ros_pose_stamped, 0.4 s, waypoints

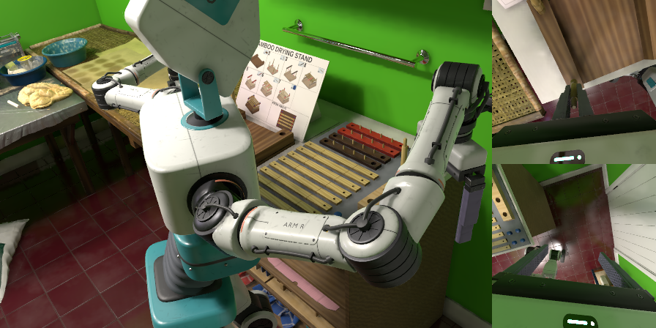R 439 -301 318, 0 0 -100, 0 -100 0, 128. L 67 676 117, 1 0 -100, 20 -98 0, 15. Base. Camera 1 -882 923, 13 82 -56, 96 -24 -13
right_pose: {position: {x: 0.4387, y: -0.3012, z: 0.3182}, orientation: {x: -1.000, y: 0.001, z: 0.000, w: 0.001}}
right_gripper: {position: 0.1280}
left_pose: {position: {x: 0.0666, y: 0.6765, z: 0.1165}, orientation: {x: -0.995, y: -0.098, z: -0.003, w: 0.000}}
left_gripper: {position: 0.0149}
base: {forward: 0.0000, left: 0.0000, turn_left: 0.000}

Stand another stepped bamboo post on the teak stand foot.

right_pose: {position: {x: 0.4389, y: -0.3006, z: 0.3186}, orientation: {x: -1.000, y: 0.001, z: 0.000, w: 0.000}}
left_pose: {position: {x: 0.0666, y: 0.6765, z: 0.1135}, orientation: {x: -0.995, y: -0.098, z: -0.002, w: -0.004}}
left_gripper: {position: 0.0399}
